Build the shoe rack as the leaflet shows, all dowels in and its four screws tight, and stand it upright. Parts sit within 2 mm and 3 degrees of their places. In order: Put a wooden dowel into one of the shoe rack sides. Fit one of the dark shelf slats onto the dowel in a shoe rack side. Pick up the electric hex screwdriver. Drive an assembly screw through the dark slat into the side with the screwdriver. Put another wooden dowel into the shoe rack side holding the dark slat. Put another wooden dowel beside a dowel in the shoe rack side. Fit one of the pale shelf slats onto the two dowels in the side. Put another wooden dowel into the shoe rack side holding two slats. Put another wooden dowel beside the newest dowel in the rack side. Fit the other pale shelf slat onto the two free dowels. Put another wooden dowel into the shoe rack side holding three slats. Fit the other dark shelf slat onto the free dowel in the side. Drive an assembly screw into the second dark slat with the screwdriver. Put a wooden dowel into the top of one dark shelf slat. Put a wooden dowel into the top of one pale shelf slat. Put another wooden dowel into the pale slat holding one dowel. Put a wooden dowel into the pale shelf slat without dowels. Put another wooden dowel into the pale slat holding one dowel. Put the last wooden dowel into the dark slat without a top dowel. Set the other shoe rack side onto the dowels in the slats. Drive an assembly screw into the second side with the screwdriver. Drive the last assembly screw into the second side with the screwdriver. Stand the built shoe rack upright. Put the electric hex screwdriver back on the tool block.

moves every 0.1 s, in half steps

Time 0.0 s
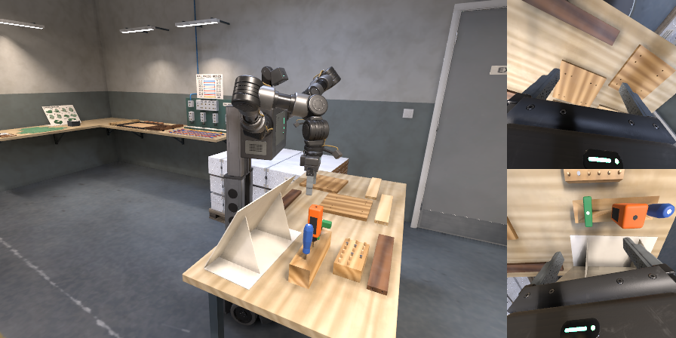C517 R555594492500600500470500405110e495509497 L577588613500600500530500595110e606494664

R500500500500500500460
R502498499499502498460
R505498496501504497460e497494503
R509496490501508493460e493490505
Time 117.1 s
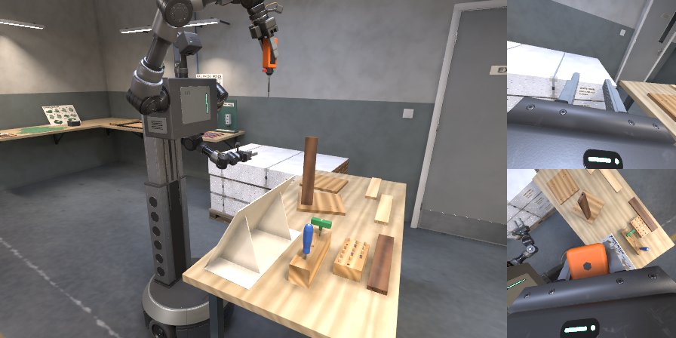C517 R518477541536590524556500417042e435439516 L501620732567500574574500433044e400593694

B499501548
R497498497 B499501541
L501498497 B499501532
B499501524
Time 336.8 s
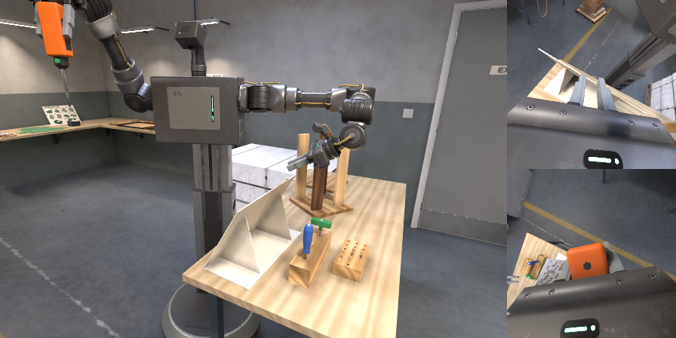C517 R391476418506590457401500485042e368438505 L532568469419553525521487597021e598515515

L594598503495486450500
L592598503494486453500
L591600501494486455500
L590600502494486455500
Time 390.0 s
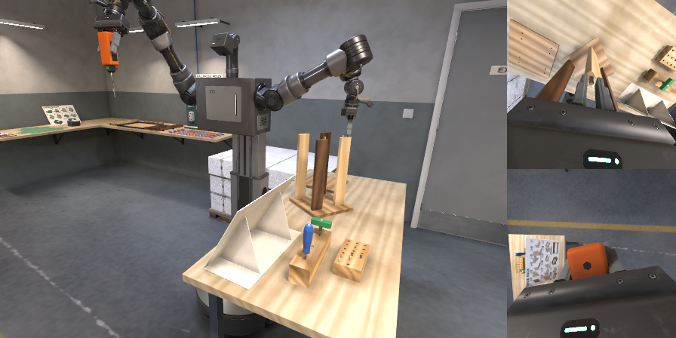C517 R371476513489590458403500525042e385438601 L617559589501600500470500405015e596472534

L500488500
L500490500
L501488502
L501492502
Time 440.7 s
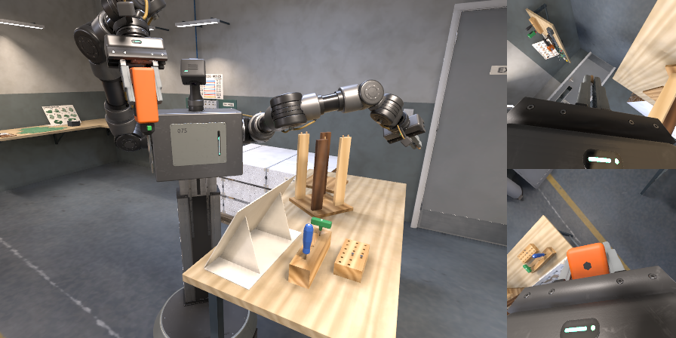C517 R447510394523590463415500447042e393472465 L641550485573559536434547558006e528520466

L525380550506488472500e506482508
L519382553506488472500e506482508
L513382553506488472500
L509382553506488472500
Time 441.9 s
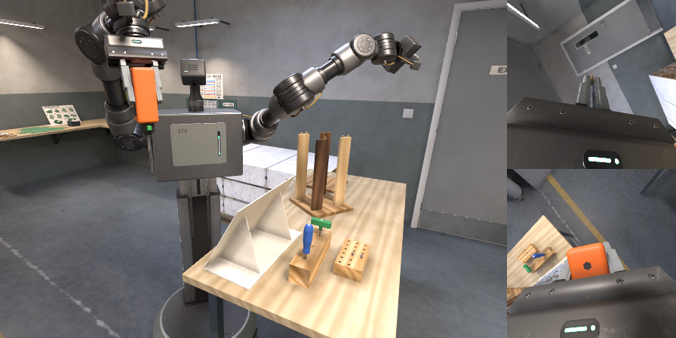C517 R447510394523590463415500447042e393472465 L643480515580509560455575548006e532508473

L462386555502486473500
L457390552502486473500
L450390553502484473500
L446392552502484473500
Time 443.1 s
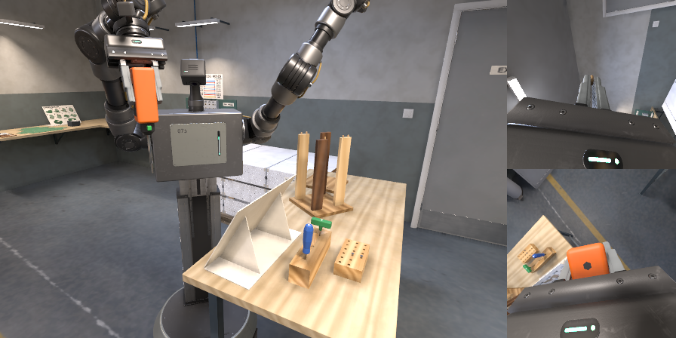C517 R447510394523590463415500447042e393472465 L606416546548471582488591540006e535493484

L404420539499482472500
L399424539498482473500
L396428536498480473500
L393434533498480473500
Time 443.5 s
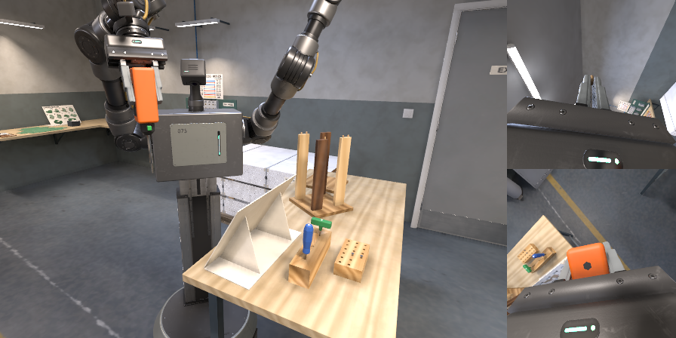C517 R447510394523590463415500447042e393472465 L589403553534465587498593538006e534487488

L391438530498480475500
L388442527498480475500
L384448524498480473500
L378452520498478473500
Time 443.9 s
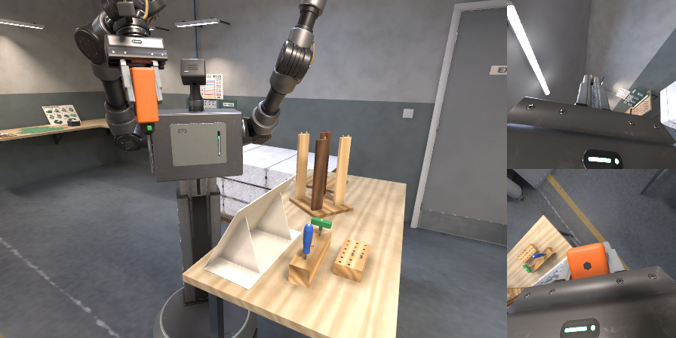C517 R447510394523590463415500447042e393472465 L567390559515462591510593537006e532482493

L375456517498478473500
L376462514498478473500
L373468511496478474500
L375474506496478474500
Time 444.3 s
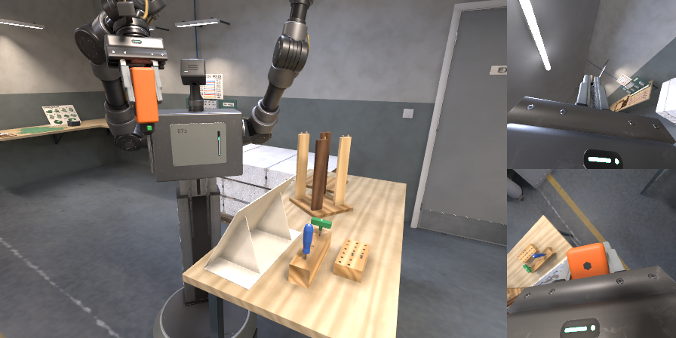C517 R447510394523590463415500447042e393472465 L539381562492464593523590537006e530477498

L373480500496478474500
L371484497496478474500
L369490491496476474500
L372496488496476474500
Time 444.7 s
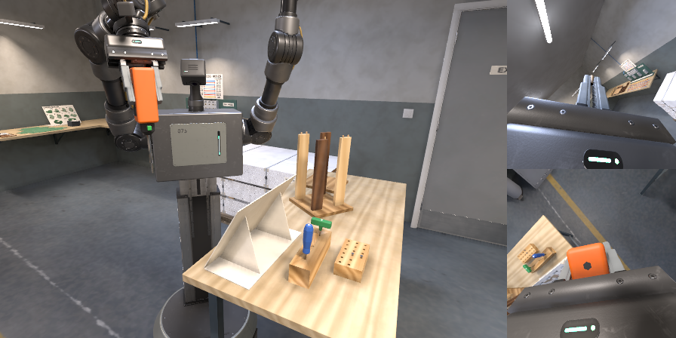C517 R447510394523590463415500447042e393472465 L513378561472471591534586538006e526472504

L372504483495474472500
L372510479495474472500
L375516474495474472500
L375520469496474474500
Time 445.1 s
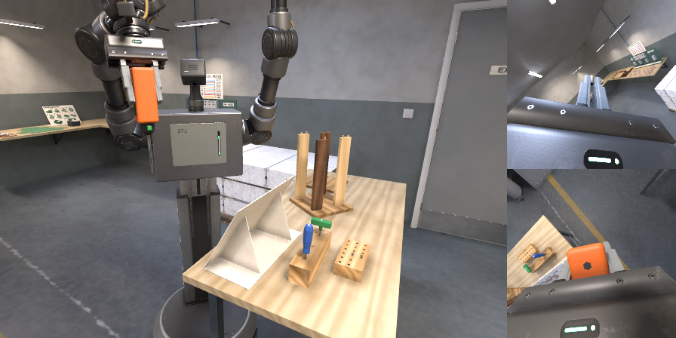C517 R447510394523590463415500447042e393472465 L491379558455479587542581541006e522468509

L379526463496474474500
L379532459495474472500
L384540455495474472500
L389546450495472472500
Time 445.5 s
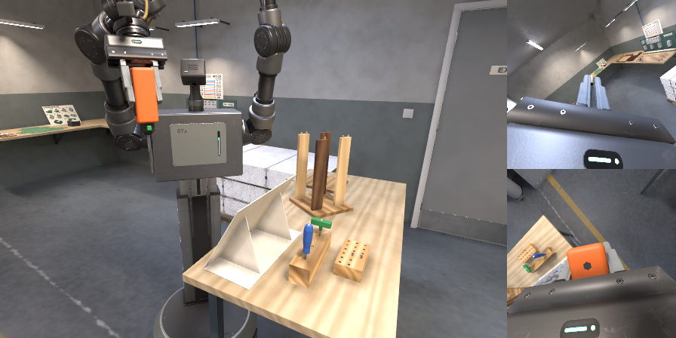C517 R447510394523590463415500447042e393472465 L466385550438492578549574546006e516465513

L395552444496472474500
L400556440496472474500e482492514
L406562435495470472500e483494511
L411568435495470472500e486496508
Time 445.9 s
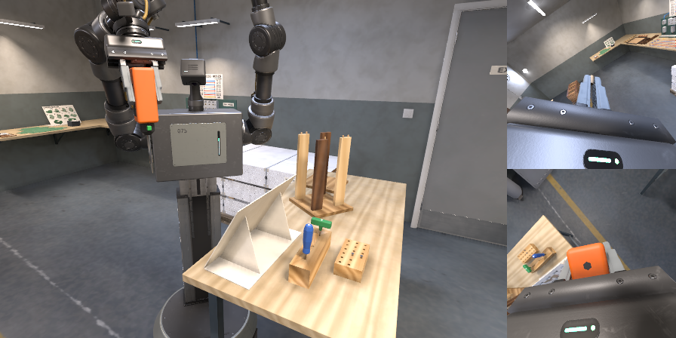C517 R447510394523590463415500447042e393472465 L443397537423509563553565555006e512464514

L417574430497470471500
L425576427498470473500
L433580421498470473500
L445578423496472476500
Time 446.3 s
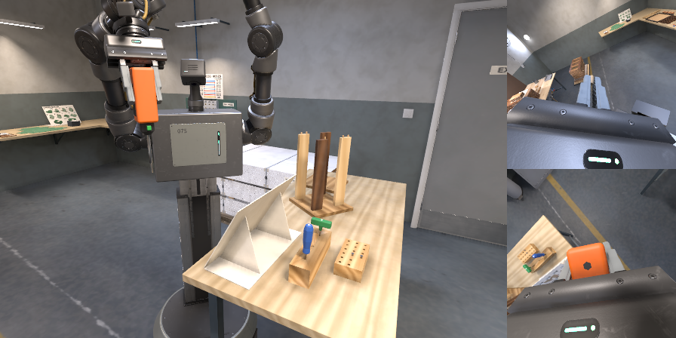C517 R447510394523590463415500447042e393472465 L427412522415526546552556564006e511464514

L466554449498480484500
L488522481499490492500
hold
hold
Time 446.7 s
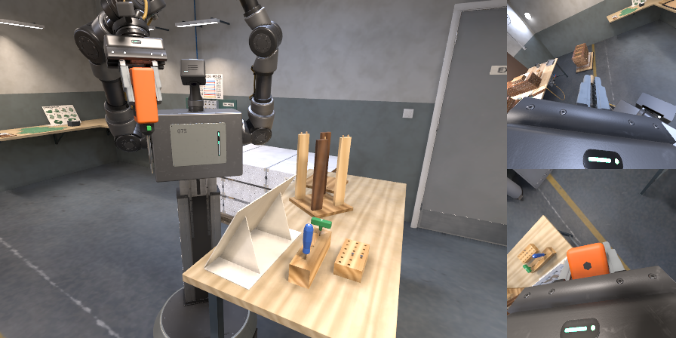C517 R447510394523590463415500447042e393472465 L423419515414533538551552569006e511464514

L500500504
L491520484500494494500
L476554452500484485500
L468582427499474477500
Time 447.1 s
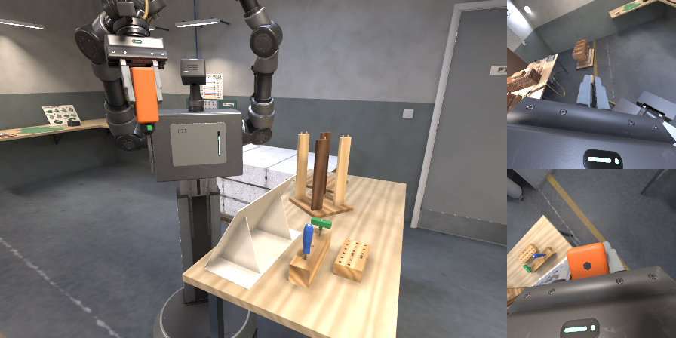C517 R447510394523590463415500447042e393472465 L421424511414537534550550571006e511464514

L472594416500470474500
L482598414500468474500
L492602417500468474500
L502602419500468474500
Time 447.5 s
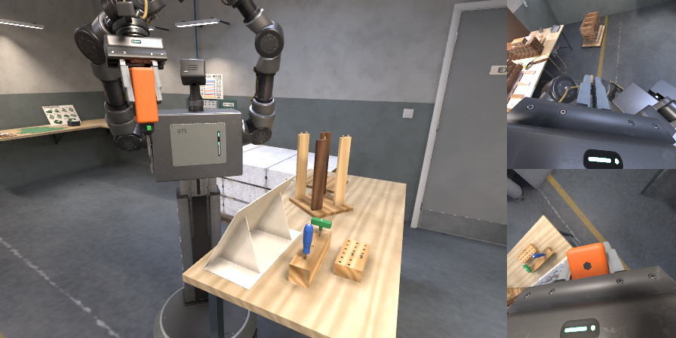C517 R447510394523590463415500447042e393472465 L417443494416552517542542581006e515464514

L509602421502468473500
L516602424504468472500
L524602427505468474500
L534602430505468474500
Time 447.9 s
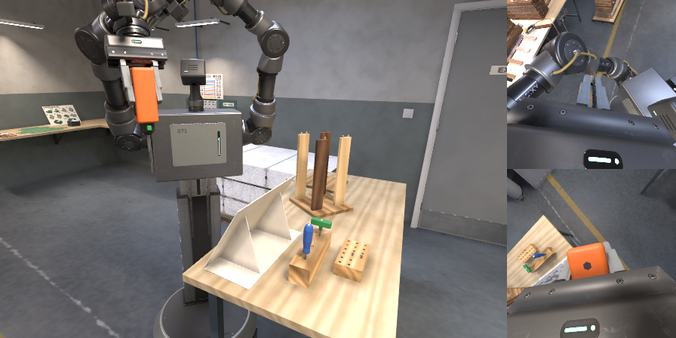C517 R447510394523590463415500447042e393472465 L419464479425566501530533590006e517464516

L543602435505470474500
L551602440505470474500e513500505
L557600444505468476500
L562598451508468477500
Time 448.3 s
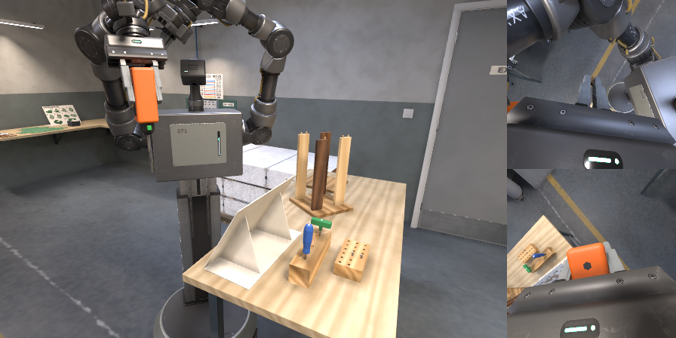C517 R447510394523590463415500447042e393472465 L427482467436576491517526595006e521464516

L568600455510468477500
L573598461510470477500
L579596466510470477500
L582592473511470478500
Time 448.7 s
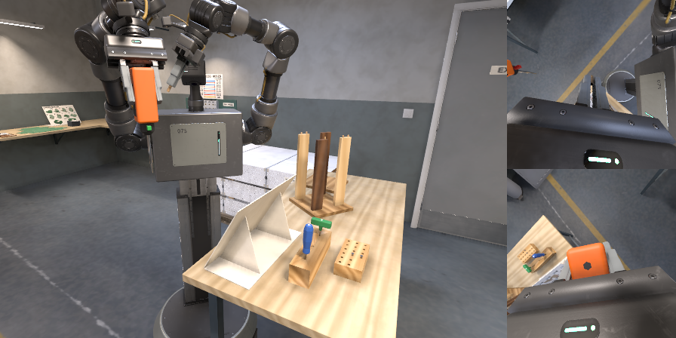C517 R447510394523590463415500447042e393472465 L441502458452586484500519598006e524464517

L585590480512470478500
L588590488512470478500
L592588493513470479500
L592586499513470479500
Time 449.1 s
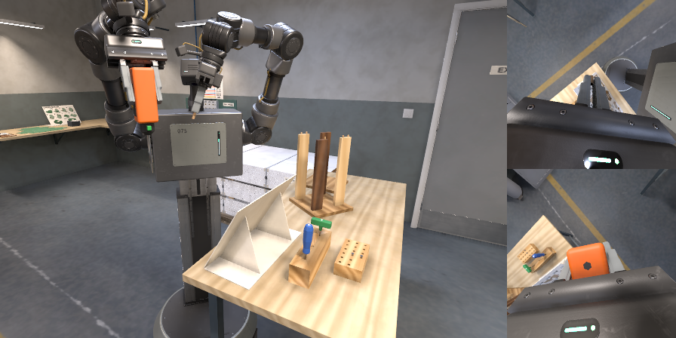C517 R447510394523590463415500447042e393472465 L461523454470594483479511597006e528466517

L595584504516470481500
L598584512518470480500
L597582516518472480500
L592574523516474481500e517506499
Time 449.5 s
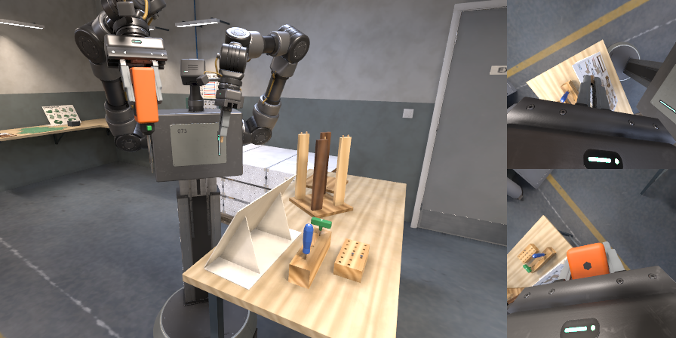C517 R447510394523590463415500447042e393472465 L480540455486598490461504592006e533468515

L584566526515476483500
L571554525512480487500
L556544520511484489500
L541532516509488490500e514512488
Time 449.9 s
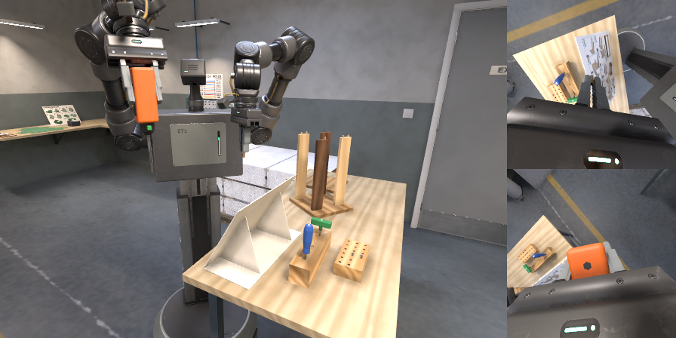C517 R447510394523590463415500447042e393472465 L494551460496600496449501586006e538470515

L528522510506492493500e515514485
L516512507503494497500e513512488
hold
hold
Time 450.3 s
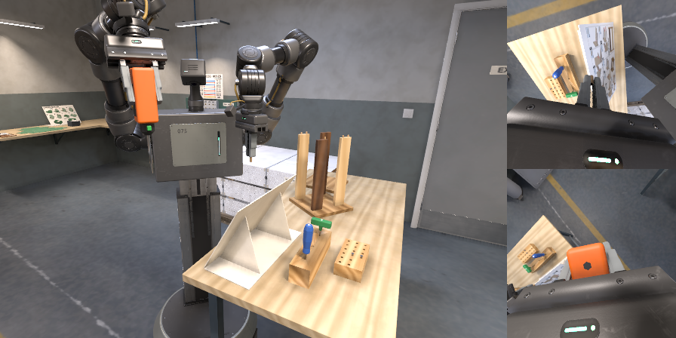C517 R447510394523590463415500447042e393472465 L499555461500600500444500583006e540472512

L499500503
hold
B499500501
B493500505
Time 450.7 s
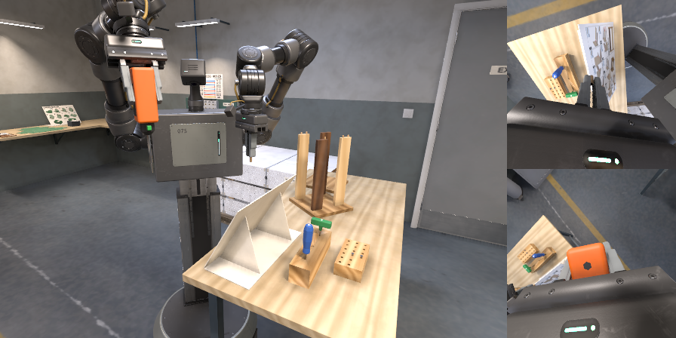C517 R447510394523590463415500447042e393472465 L499555461500600500444500583006e540472513

B481500513
B467499523
B455499531
R500488522 B446498537
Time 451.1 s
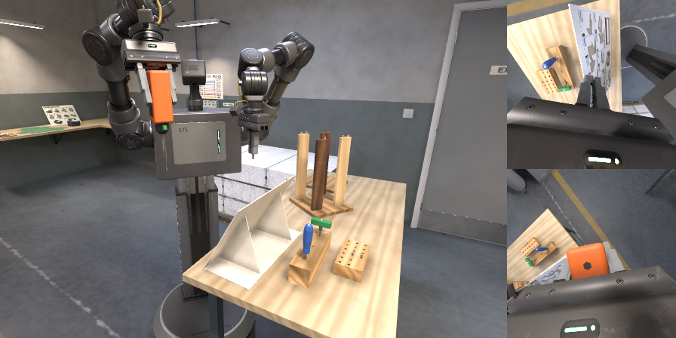C517 R453510406525590465418500442042e395472474 L501555476500600500439499579006e538472531

L500496511 B440498541
B438498543
B438498542
L497500497 B442498540
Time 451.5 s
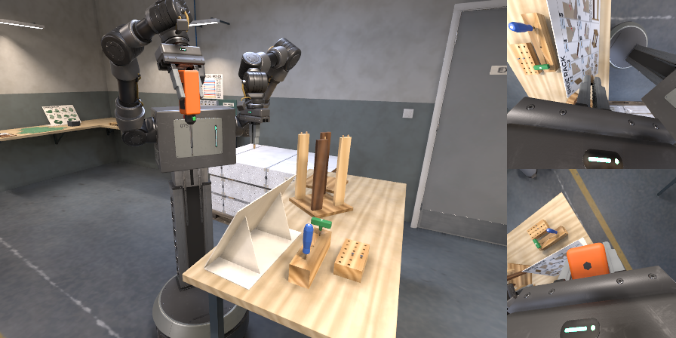C517 R462510432529590467425500434042e396472494 L502555507499600500431500572006e532472569

B451498534
B461499527
R501502493 B473499518
R500504489 B487500508
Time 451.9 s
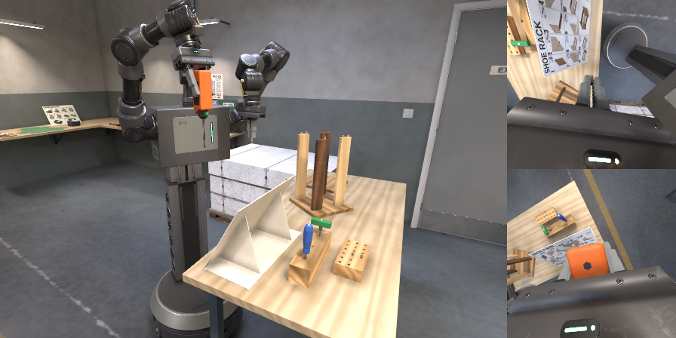C517 R466509454532590470432500427042e396472507 L499554532500600499424501565006e525472593

L502504488 B497500506
B501500512
B501500524
L502498506500500500500 B500500536
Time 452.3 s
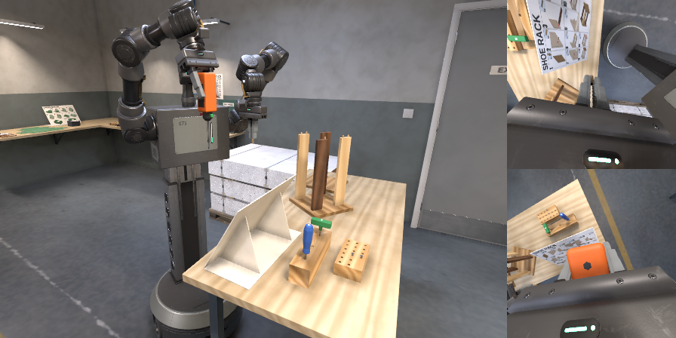C517 R471510455533590472435501424042e398472507 L501555535500600500422500562006e524472597

R503492514 B500500546
B500500554
L502500504 B500500561
R501500497 B500500568
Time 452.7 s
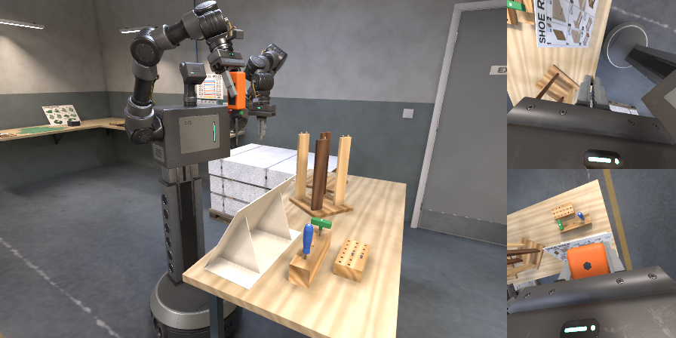C517 R494509467537590477447500415042e414472506 L510555550500600500413500549006e524472614

B500500573
B500500577
R500496506 B500500581
B500500582
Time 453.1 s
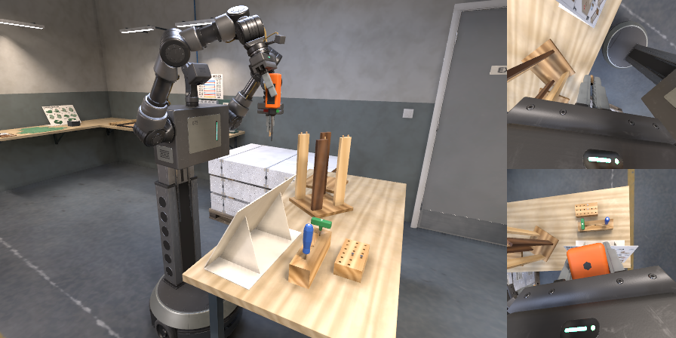C517 R523510488541590486468500405042e436472508 L520555573500600500404500528006e519472639

B500500581
B500500579
B500500575
B500500570
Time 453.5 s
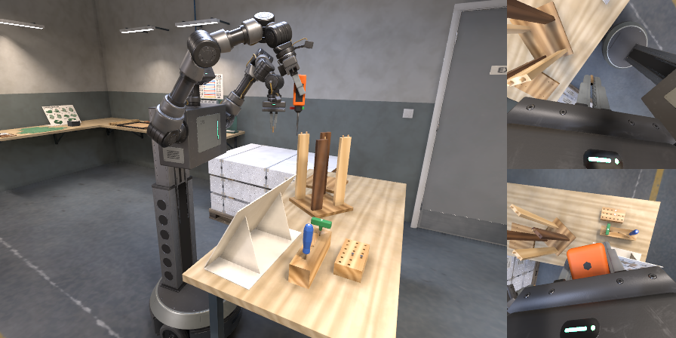C517 R548510517543590496491500400042e458472516 L525555599500600500400500505006e508472662

R496496500 B500500564
B500500557
B500500548
B500500539
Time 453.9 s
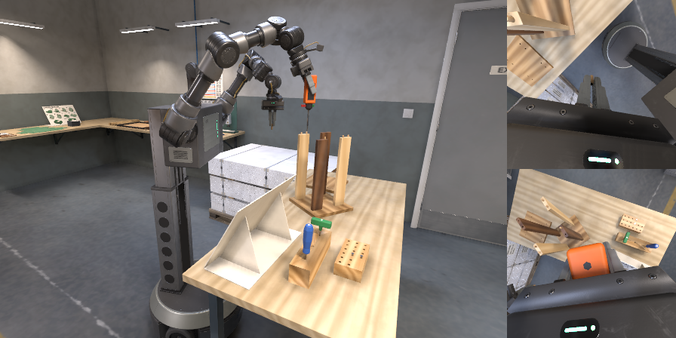C517 R560510539543590503507500400042e473472525 L524555616500600500401500489006e497472677

R497498497 B500500528
R496498495 L498500496 B500500518
B501500508
R498498494 L500500496 B508500502
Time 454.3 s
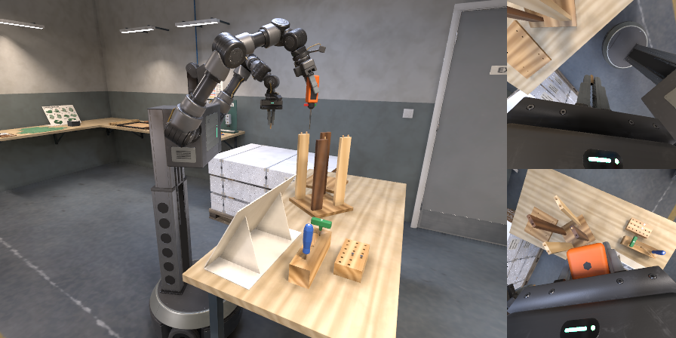C517 R564510550543590506514500401042e477472528 L523555624500600500402500482006e493472682

B521500502
B536500504
B548500506
B556500507
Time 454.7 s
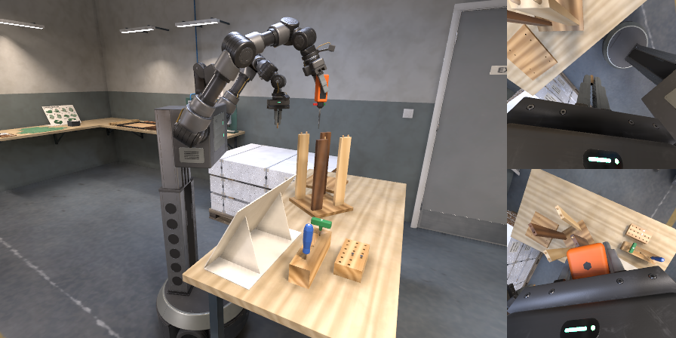C517 R576509549544590507515500401042e491472526 L535554623501600500402501481006e505472681

L507502501 B560500508
B558500508
B553500508
B545500506
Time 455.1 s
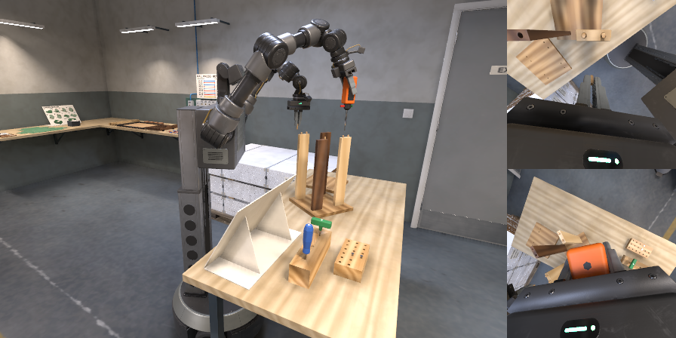C517 R604510549543590508517500402042e518472525 L561555623500600500402500479006e528472680

B532500505
B517500503
hold
hold
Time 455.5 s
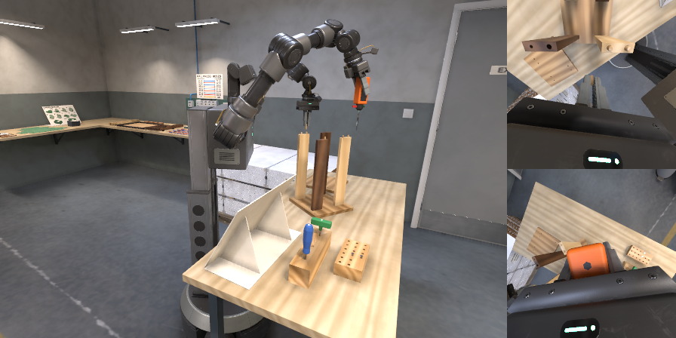C517 R615511550542590508518500402042e527472525 L570555623499600500403499478006e536472680

hold
hold
hold
hold
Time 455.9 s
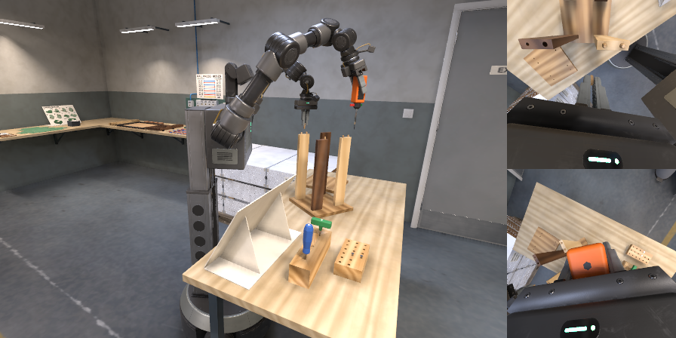C517 R612510550543590508518500402042e527472525 L569555623500600500402500478006e536472680

hold
hold
hold
hold
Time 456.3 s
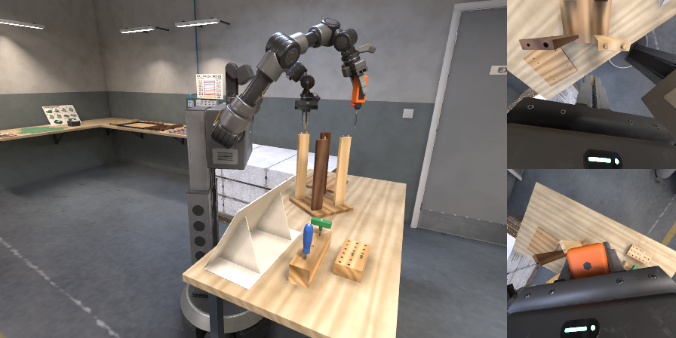C517 R612510550543590508518500402042e527472525 L568555623500600500402500478006e536472679

hold
L508500499
L514500498500498500500
L528496495
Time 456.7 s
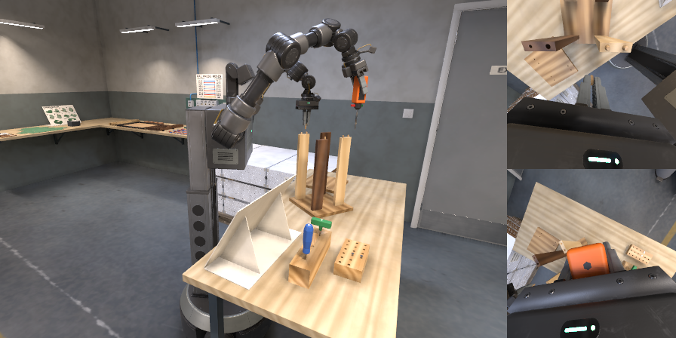C517 R613510550543590508518500402042e527472525 L570555623500600500403500478006e536472679

L543494489500498500500
L559490480
L568490476
L569496485
